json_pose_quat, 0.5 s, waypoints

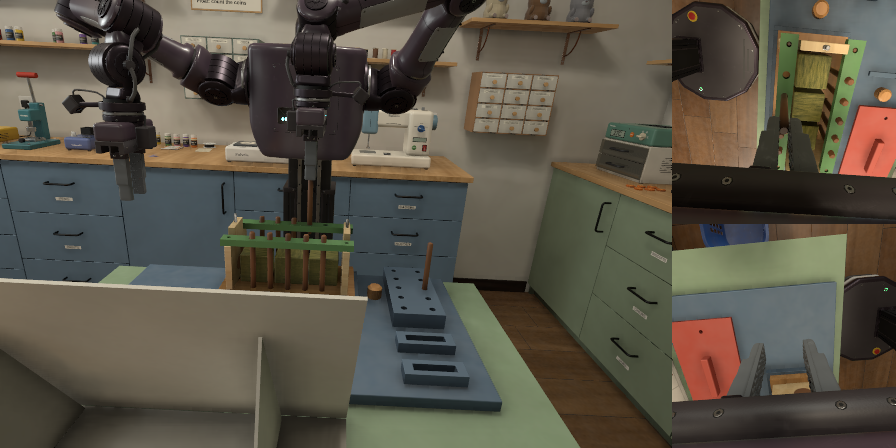R 459 -277 214, 0 0 -100, -100 0 0, 36. L 395 35 248, 0 0 -100, 100 0 0, 9. Base. Camera 1146 89 409, -94 0 -33, -2 100 5
{"right": {"position": [0.459, -0.277, 0.214], "rotation": [0.001, -0.707, 0.707, 0.000], "gripper": 0.036}, "left": {"position": [0.395, 0.035, 0.248], "rotation": [0.001, -0.708, -0.706, 0.001], "gripper": 0.009}, "base": [0.000, 0.000, 0.000]}

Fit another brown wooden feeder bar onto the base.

{"right": {"position": [0.460, -0.276, 0.213], "rotation": [0.000, -0.708, 0.706, -0.001]}, "left": {"position": [0.396, 0.036, 0.176], "rotation": [-0.001, -0.711, -0.703, 0.002], "gripper": 0.000}}
